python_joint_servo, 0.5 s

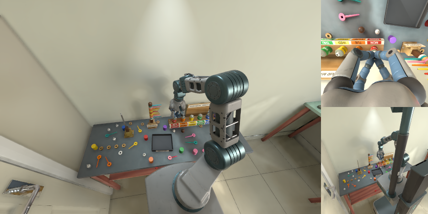R joints 63 -72 20 110 -1 50 -29, 496 -84 144, 0 1 -100, 77 63 0, 4, tips 0 -11 156, 12 0 157, 0 12 156, -11 0 157. Torso joints 577. Base. Camera 17 145 788, 66 -16 -73, -23 -97 0
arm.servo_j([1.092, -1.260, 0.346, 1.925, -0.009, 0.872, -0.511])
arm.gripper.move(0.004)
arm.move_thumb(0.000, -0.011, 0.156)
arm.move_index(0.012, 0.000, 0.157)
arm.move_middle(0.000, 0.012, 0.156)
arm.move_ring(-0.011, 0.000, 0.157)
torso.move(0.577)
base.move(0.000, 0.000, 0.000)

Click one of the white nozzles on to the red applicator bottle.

arm.servo_j([1.093, -1.248, 0.386, 1.810, -0.006, 0.944, -0.526])
arm.gripper.move(0.000)
arm.move_thumb(0.000, -0.009, 0.156)
arm.move_index(0.006, 0.000, 0.154)
arm.move_middle(0.000, 0.006, 0.154)
arm.move_ring(-0.006, 0.000, 0.154)
